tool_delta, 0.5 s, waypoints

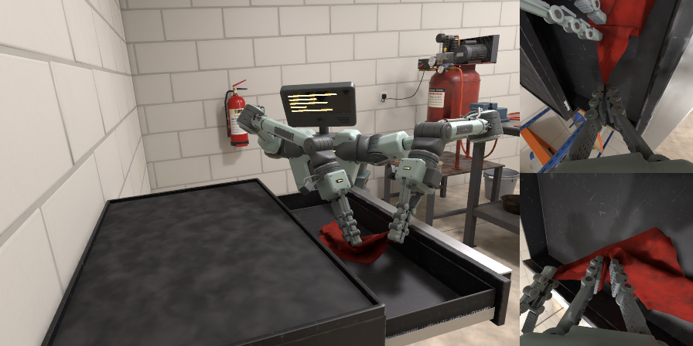R 196 395 745, 24 85 -47, -21 51 83, 15. L 272 349 666, -45 80 -40, 72 59 37, 1. Camera 1291, -2 28 96, 100 7 0

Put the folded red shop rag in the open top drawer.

R492504461495501505510 L500500500500500500499
